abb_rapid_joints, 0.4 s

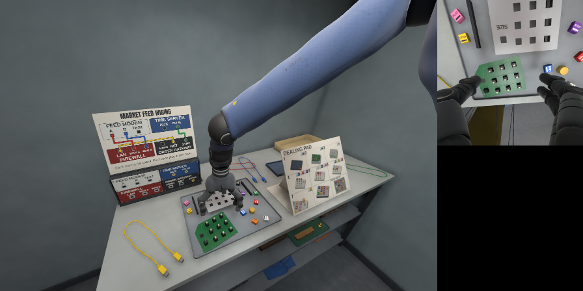R joints 133 9 -126 125 -44 21 -89, 550 50 97, -1 0 -100, 35 -93 0, 117, tips 0 -70 177, 15 69 178, -15 69 178. Torso joints 549. Base. Camera 146 8 594, 88 11 -46, 12 -99 0
MoveAbsJ [133.3,8.6,-125.7,125.3,-44.2,21.4,-89.3], vmax, fine, tool0;
g_MoveTo 117.0;
Set_thumb [0.0,-70.5,176.8];
Set_index [15.2,68.9,178.3];
Set_middle [-15.2,69.1,178.2];
Set_torso [549.2];
Set_base [0.0,0.0,0.0];

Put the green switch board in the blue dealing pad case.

MoveAbsJ [132.6,5.4,-125.5,131.0,-41.7,15.0,-102.4], vmax, fine, tool0;
g_MoveTo 134.1;
Set_thumb [0.0,-79.1,176.7];
Set_index [15.2,77.5,178.2];
Set_middle [-15.2,77.7,178.1];
Set_base [0.1,-0.1,0.0];
